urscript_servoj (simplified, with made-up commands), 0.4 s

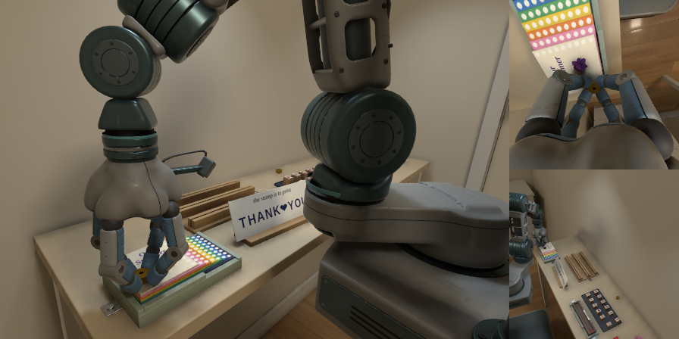R joints -52 -9 5 133 0 42 -69, 298 375 860, 0 1 -100, -65 76 1, 16, tips 0 -17 157, 17 0 157, 0 17 158, -17 0 158. Torso joints 541. Base. Camera -45 471 1106, 74 -61 -29, -63 -77 4
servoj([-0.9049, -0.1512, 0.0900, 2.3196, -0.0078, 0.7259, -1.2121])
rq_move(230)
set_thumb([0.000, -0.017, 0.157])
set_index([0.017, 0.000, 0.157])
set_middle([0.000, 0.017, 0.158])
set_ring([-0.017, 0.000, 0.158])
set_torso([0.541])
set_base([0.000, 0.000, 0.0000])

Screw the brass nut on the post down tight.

servoj([-1.0350, 0.0493, 0.0874, 2.3194, -0.0013, 0.7328, -0.3746])
rq_move(254)
set_thumb([0.000, -0.006, 0.151])
set_index([0.001, 0.000, 0.148])
set_middle([0.000, -0.003, 0.147])
set_ring([0.001, 0.000, 0.148])
set_base([0.000, 0.000, -0.0004])
